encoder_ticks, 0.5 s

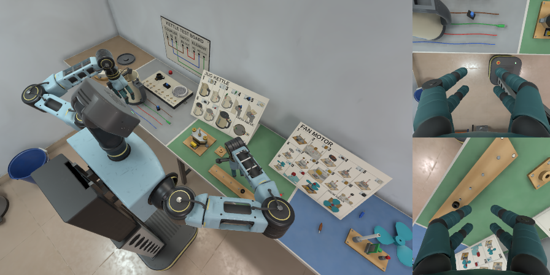R joints 91 61 -107 123 71 -80 20, 420 -243 119, 14 -13 -98, 71 71 1, 31, tips 19 -24 131, 19 24 131, -19 24 131, -19 -24 131. L joints 98 111 -80 134 -78 100 -66, 293 400 271, 7 -5 -100, 2 -100 6, 46, tips 19 31 131, 19 -31 131, -19 -31 131, -19 31 131. Torso joints 687. Base. Camera -11 -386 1020, 43 35 -83, 66 -76 2
3086,2745,834,3446,2855,1143,2273,31,19,-24,131,19,24,131,-19,24,131,-19,-24,131,3160,3316,1141,3568,1156,3183,1303,46,19,31,131,19,-31,131,-19,-31,131,-19,31,131,687,0,0,2048

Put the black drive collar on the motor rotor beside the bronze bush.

3007,2910,791,3397,2807,1269,2095,31,19,-23,131,19,24,131,-19,23,131,-19,-23,131,3159,3314,1141,3567,1154,3183,1304,46,19,31,131,19,-31,131,-19,-31,131,-19,31,131,687,0,0,2048
